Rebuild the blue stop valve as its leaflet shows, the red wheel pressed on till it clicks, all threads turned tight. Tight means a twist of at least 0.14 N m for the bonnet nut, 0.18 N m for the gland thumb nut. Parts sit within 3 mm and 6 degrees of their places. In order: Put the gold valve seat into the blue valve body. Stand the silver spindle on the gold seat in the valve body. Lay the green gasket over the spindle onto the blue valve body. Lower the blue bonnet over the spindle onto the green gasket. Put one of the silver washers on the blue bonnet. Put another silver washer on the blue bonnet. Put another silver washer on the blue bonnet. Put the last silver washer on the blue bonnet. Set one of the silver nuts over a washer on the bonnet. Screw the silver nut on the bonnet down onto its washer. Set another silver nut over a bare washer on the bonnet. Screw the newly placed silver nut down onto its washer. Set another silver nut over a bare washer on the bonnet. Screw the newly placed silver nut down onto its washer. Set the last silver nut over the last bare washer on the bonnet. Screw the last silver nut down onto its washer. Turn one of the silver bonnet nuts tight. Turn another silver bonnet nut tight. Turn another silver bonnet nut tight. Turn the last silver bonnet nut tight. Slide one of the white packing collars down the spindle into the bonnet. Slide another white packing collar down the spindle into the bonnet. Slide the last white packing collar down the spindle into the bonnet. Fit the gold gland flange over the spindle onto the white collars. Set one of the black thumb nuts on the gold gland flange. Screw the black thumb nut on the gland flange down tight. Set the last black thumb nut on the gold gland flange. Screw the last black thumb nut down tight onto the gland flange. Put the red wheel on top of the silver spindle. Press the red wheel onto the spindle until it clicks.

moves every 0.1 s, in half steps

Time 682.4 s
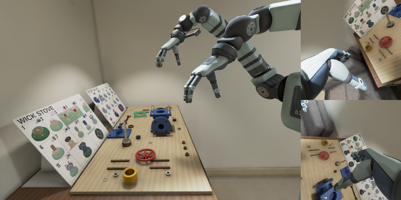C514 R519500431500600501407500463081t513490603i518589604m503590605r489590602e603476451 L532523363499600501599501516081t513510603i518411604m503411605r489410602e620475334

B535470444
R499502508 B540466436
B544463430
B546461427
B545460427
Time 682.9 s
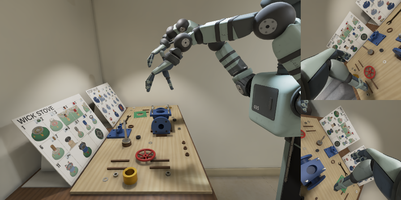C514 R510501487500600500401500487081t513490603i518589604m503590605r489590602e597476481 L505524417500600500600500491081t513510603i518411604m503411605r489410602e585475363

B543462430
B540465435
B536470443
B529476453
B522482465
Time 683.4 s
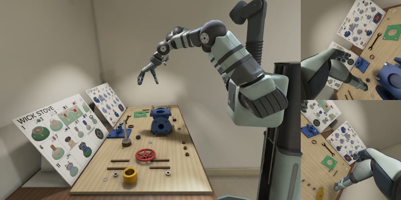C514 R514501534500600500400500509081t513490603i518589604m503590605r489590602e599475511 L495524467500600500595500469081t513510603i518411604m503411605r489410602e559475399

B513489479
hold
hold
hold
hold
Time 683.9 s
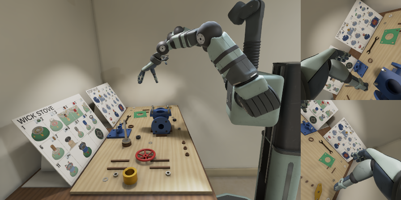C514 R516500537500600501401500511081t513490603i518589604m503590605r489590602e600475515 L495523470500600501594500467081t513510603i518411604m503411605r489410602e556475404

hold
hold
hold
hold
hold
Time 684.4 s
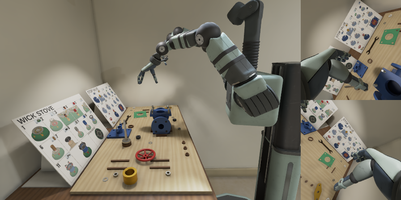C514 R516501538500600500401500512081t513490603i518589604m503590605r489590602e599476515 L494524472500600500594500467081t513510603i518411604m503411605r489410602e556475405

hold
hold
Lr500502500
Li501500500m501500500r500521501
Li502500500r501546487
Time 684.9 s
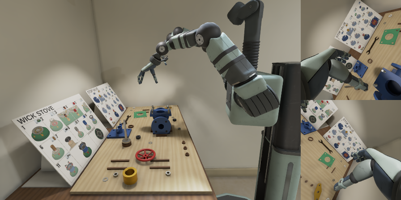C514 R516501538500600500401500512081t513490603i518589604m503590605r489590602e599476515 L494524472500600500594500467081t513510603i518411604m504411605r489423603e556475405

Lm502500500r502550465
Lr502534455
hold
hold
Lr500500495
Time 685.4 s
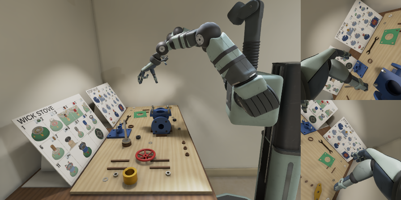C514 R516501538500600500401500512081t513490603i518589604m503590605r489590602e599476515 L494524472500600500594500467081t513511603i520411604m505411605r492467557e556475405

L502500494t500498501i500505501m500502500
L500506485500502500500t500495501i500506501m500505500
L496512473500506500500
L491522451500510500500t500496501m500504500
L489534431500514500500t500490502i500505501m500504501r500500499
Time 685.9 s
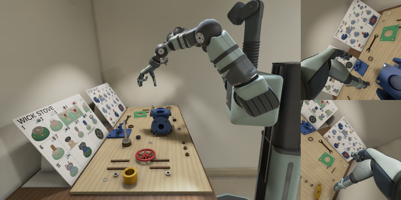C514 R516501538500600500401500512081t513490603i518589604m503590605r489590602e599476515 L493528464500600500592500462076t513505605i520417605m505416605r492466556e554474398

L484546410500518500500t500499500i501500500m500501500r500499500
L481554396501522498500i500499500r500499500
L482558389501524498500r500500501
L482560389500524500500
L482560389500522500500
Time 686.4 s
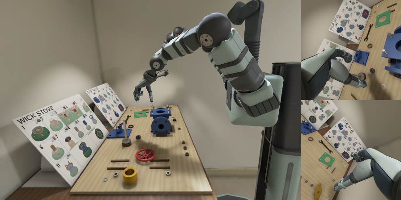C514 R515501538500600500401500512081t513490603i518589604m503590605r489590602e599476516 L487543436500600500582500443075t513504604i520417605m505416605r492466556e546478368

L482560389500522500500e484550395
L479558390501524498500r500500499
L479560390501524498500
L480558389500524500500
L482558389500524500500
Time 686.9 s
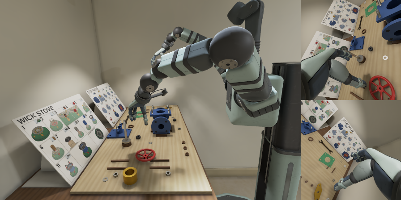C514 R515501538500600500401500512081t513490603i518589604m503590605r489590602e599476515 L481560406500600501568500427075t513505604i520417605m505416605r492466555e545492341

L481558391500524500500
L480558393500524500500
L480558393499522502500
L481556396499522502500
L484546410500520500500
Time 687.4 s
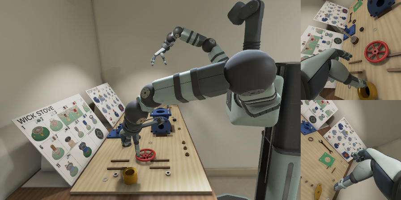C514 R515501538500600500401500512081t513490603i518589604m503590605r489590602e599476515 L475576376500600501551501414075t513505604i520417605m505416605r492466555e548505328

L488536428498516499500
L492524454497510501500
L497512475499506502500
L501506486
L501502492500502500500
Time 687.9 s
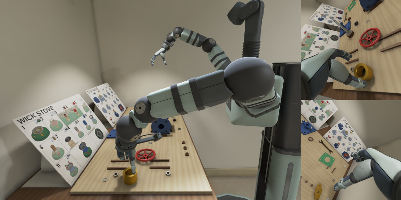C514 R515501538500600500401500512081t513490603i518589604m503590605r489590602e599476515 L473582366500600501544501410075t513505604i520417605m505416605r492466555e547509327

L501500496
hold
hold
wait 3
L504496501
L506496502
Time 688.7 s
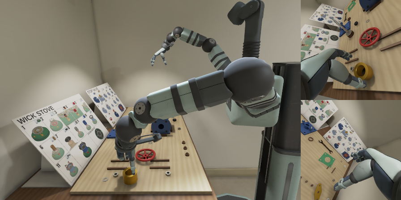C514 R515501538500600500401500512081t513490603i518589604m503590605r489590602e599476515 L473582366500600501544501410075t513505604i520417605m505416605r492466555e547509327

hold
hold
hold
L500510496498500499500
L499522491
L500528494e490520498
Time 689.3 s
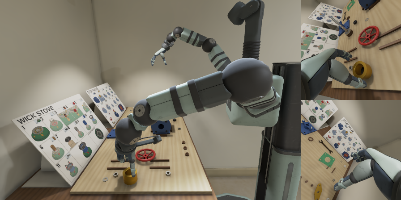C514 R515501538500600500401500512081t513490603i518589604m503590605r489590602e599476515 L473584365500600500544500410075t513505604i520417605m505416605r492466555e546510328

L501528496
L503522497
L504514501
L504506501
hold
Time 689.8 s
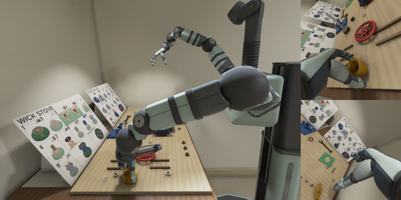C514 R515501538500600500401500512081t513490603i518589604m503590605r489590602e599475516 L473590365500600500544500410075t513505604i520417605m505416605r492466555e545513327

hold
Lt500496500i500503500m500503500
Lt500494500i500504500m500505500
Li500504500m500505500
Lt500495500i500504500m500505500
Lt500495500i500504500m500505500
